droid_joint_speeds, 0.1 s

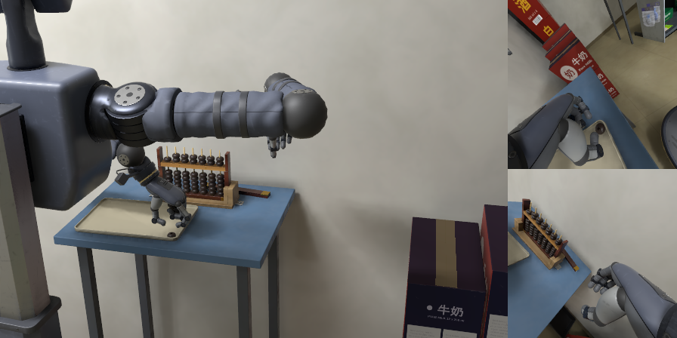R joints 115 84 -121 113 -99 47 -166, 497 -380 1077, 0 0 -100, 95 30 0, 33, tips 15 23 125, 21 71 125, 4 71 126, -12 72 122, -28 73 109. L joints 63 11 -101 99 56 -43 9, 352 -140 884, -1 0 -100, -6 100 0, 15, tips 17 -26 106, 17 -68 108, 6 -44 74, -10 -40 66, -22 -39 59. Torso joints 796. Camera -1049 -842 1707, 87 29 -39, 31 -95 -2

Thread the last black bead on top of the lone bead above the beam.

[0.00, 0.00, 0.00, 0.00, 0.00, 0.00, 0.00, 0.65, 0.000, 0.000, 0.000, 0.000, 0.000, 0.000, 0.000, 0.000, 0.000, 0.000, 0.000, 0.000, 0.000, 0.000, 0.000, -0.07, 0.00, -0.03, -0.06, -0.04, 0.06, -0.03, 0.84, 0.000, 0.000, 0.000, 0.000, 0.000, 0.000, 0.000, 0.000, 0.000, 0.000, 0.000, 0.000, 0.000, 0.000, 0.000, -0.001]
